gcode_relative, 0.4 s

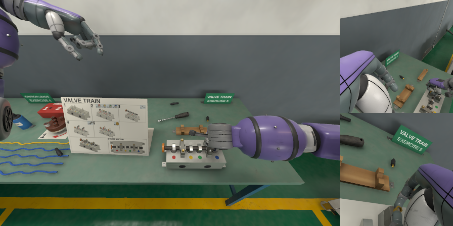R 429 -183 109, 5 -1 -100, 90 -43 5, 0, tips 17 35 105, 19 55 108, 6 45 63, -11 43 56. L 461 223 489, -40 -49 -78, -77 64 0, 25, tips 15 -19 125, 15 -75 125, 6 -43 74, -10 -40 66. Base. Head 0 42. Camera 117 0 575, 74 0 -67, 0 -100 0

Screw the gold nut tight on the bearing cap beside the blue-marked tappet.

T1 G91 G1 X-1.8 Y0.6 Z0.9 A0.0 B-0.1 C-27.6 S0.3
T2 G91 G1 X0.0 Y0.0 Z0.0 A0.0 B0.0 C0.0 S24.9
